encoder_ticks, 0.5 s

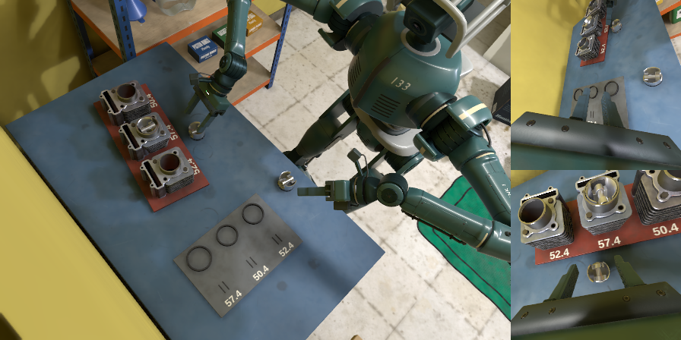R joints 94 58 -108 114 -128 58 69, 527 -244 883, 58 3 -81, 3 -100 -1, 66. L joints 116 74 -118 139 -117 32 -25, 420 146 1003, 58 -58 -57, -70 0 -71, 22. Torso joints 348. Base. Camera 834 380 1866, -34 -35 -87, -85 51 13
3118,2705,814,3349,590,2705,2835,66,3366,2890,703,3629,719,2416,1768,22,348,0,0,2048

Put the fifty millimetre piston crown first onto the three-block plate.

3106,2713,812,3374,571,2713,2855,66,3366,2889,703,3629,718,2417,1769,22,348,0,0,2048
